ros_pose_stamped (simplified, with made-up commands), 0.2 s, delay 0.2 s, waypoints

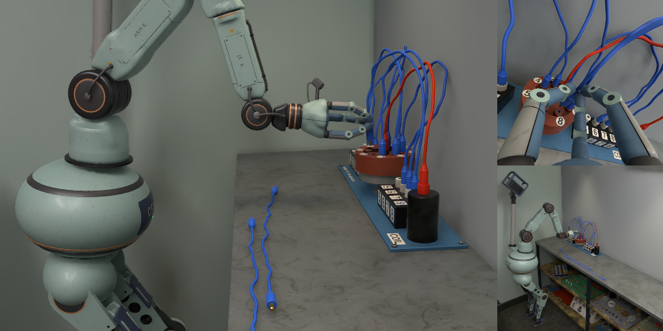R 602 -97 185, 99 -5 -12, -5 -100 5, 5, tips 0 -16 147, 7 5 147, -6 3 148. Base. Camera 331 -1387 432, 0 97 -25, 100 -1 -5
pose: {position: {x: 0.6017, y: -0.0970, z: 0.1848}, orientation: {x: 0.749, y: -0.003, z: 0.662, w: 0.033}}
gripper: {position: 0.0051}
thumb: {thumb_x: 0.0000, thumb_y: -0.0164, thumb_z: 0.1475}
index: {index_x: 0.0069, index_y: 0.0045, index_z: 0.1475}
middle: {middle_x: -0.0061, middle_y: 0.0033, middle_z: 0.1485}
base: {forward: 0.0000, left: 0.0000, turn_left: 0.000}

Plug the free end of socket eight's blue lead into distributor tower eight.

pose: {position: {x: 0.6045, y: -0.0967, z: 0.1788}, orientation: {x: 0.749, y: -0.003, z: 0.662, w: 0.033}}
gripper: {position: 0.0127}
thumb: {thumb_x: 0.0000, thumb_y: 0.0035, thumb_z: 0.1375}
index: {index_x: -0.0170, index_y: -0.0097, index_z: 0.1305}
middle: {middle_x: 0.0183, middle_y: -0.0100, middle_z: 0.1296}
base: {forward: 0.0000, left: 0.0003, turn_left: 0.000}
